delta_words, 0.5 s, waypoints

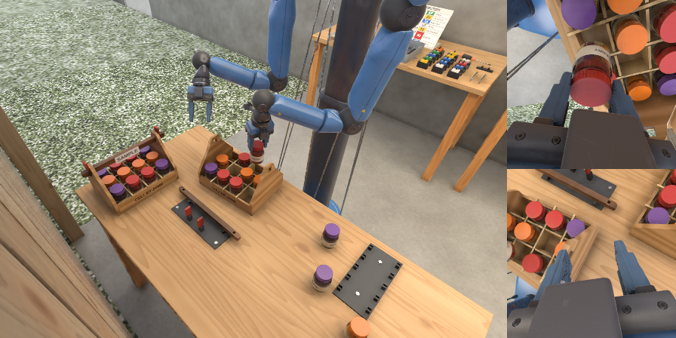R -203 684 998, -3 77 -64, -100 0 5, 57. L 24 749 918, -6 98 17, -93 0 -38, 49. Base. Camera 1759, 1 69 72, 100 -1 0

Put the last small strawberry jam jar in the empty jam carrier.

R right 0 L left 1 down 67 tipaway 0 close 11
